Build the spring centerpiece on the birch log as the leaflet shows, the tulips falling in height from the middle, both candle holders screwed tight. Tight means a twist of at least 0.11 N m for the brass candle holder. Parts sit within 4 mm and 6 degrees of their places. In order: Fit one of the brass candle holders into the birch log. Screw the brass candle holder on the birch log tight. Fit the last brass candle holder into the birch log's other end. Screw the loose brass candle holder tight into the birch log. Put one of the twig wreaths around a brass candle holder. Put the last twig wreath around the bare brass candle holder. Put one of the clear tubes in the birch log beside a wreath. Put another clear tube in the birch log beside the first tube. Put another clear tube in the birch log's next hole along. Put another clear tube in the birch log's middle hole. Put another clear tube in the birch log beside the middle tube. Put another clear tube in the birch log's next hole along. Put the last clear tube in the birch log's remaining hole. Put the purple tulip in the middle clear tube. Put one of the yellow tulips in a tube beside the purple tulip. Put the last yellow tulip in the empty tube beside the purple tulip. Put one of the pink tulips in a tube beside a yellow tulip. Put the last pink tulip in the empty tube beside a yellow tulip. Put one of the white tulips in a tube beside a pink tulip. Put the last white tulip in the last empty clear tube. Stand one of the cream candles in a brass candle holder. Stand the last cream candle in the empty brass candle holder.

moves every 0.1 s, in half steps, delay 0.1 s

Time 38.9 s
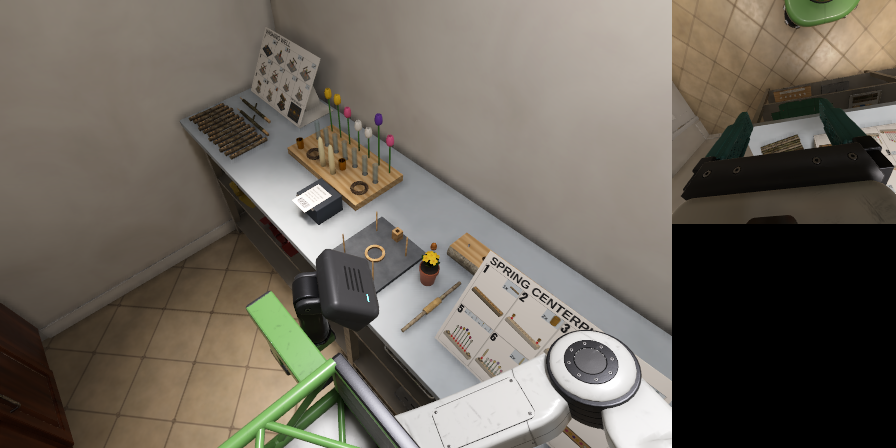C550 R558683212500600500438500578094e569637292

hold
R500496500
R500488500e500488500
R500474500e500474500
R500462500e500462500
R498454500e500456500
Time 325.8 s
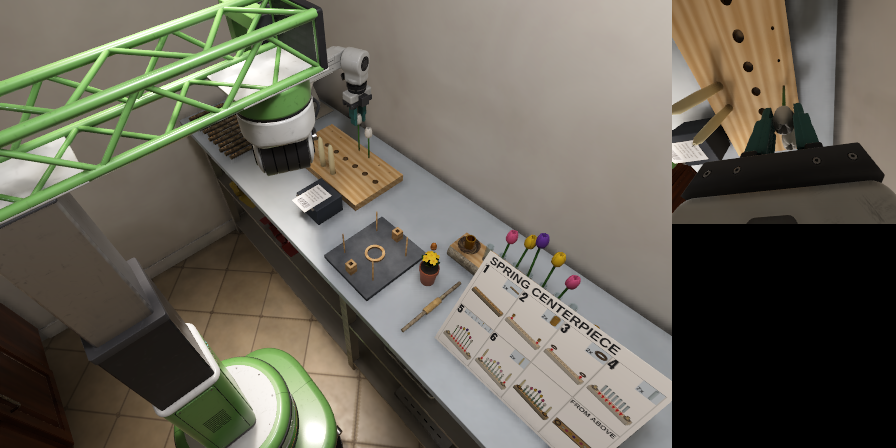C550 R500723558500600500578500562028e449648496

R505386472
R507394447e456462498
R511418423e451488490
R521448404e458504488
R533474387
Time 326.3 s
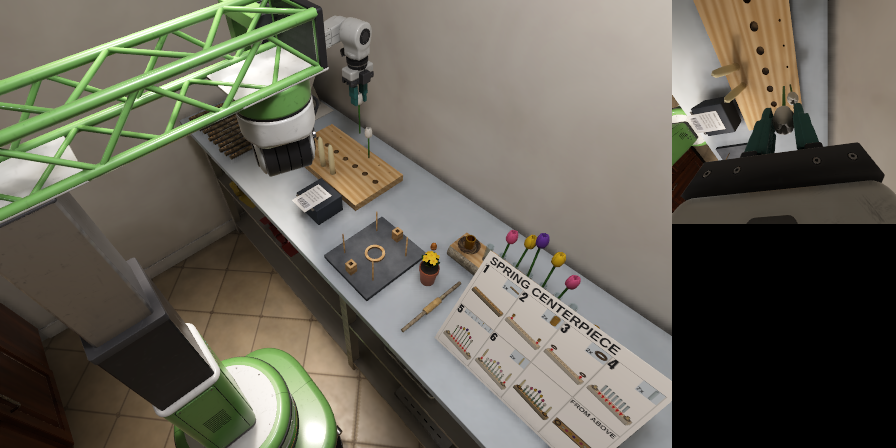C550 R502697548500600500579500562028e438638495

R549490377497500501500
R562494377
R573494381e531508508
R578494385e546500513
R581494388
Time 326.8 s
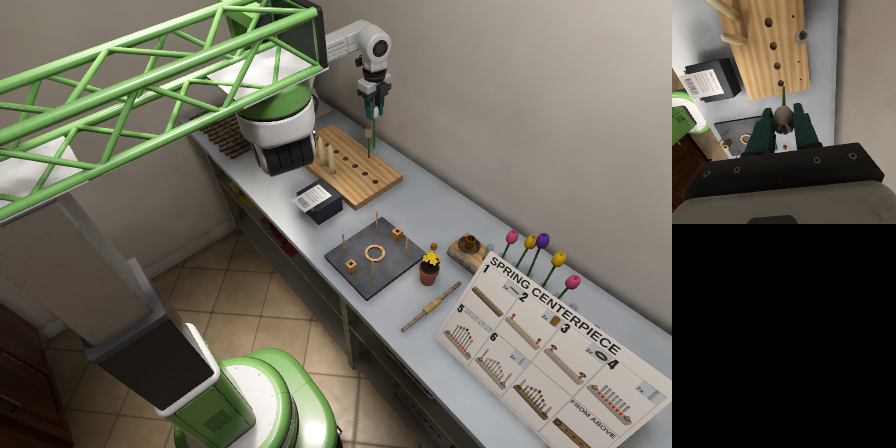C550 R513693520499600500578500562028e436641495

R585492389497500501500
R588492392
R588492394e596502509
R587494396e604498503
R590492395e608498498
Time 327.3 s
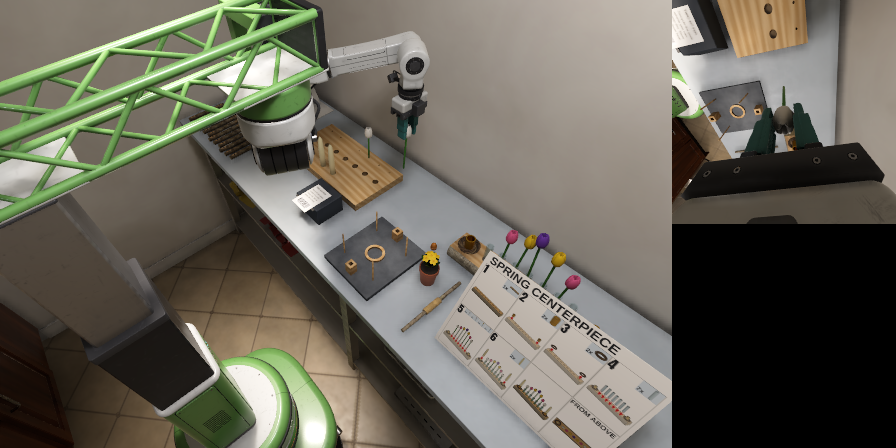C550 R535691491499600500578501562028e457642498

R590492395e618500488
R587492396e616500481
R587492396e616498473
R585492395e617494465
R586492394500500500500e616494456
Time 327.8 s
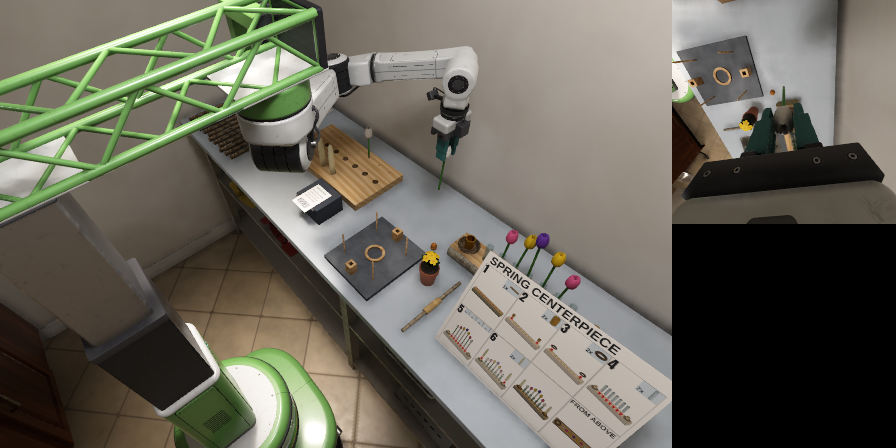C550 R559689464498600500578502562028e487641494

R584492393e614492447
R579494394e609494439
R575500394498500499500e600496434
R562518407e579502440
R547544427e557520447
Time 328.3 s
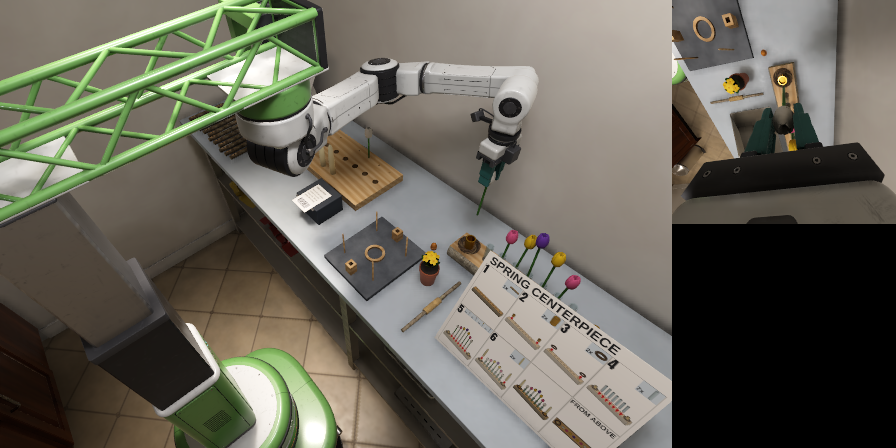C550 R581687435498600500578502562028e517639480

R530556455e533530463
R516556478e513532479
R504542493e503520492
R501524498e499514497
R500508500e497504501
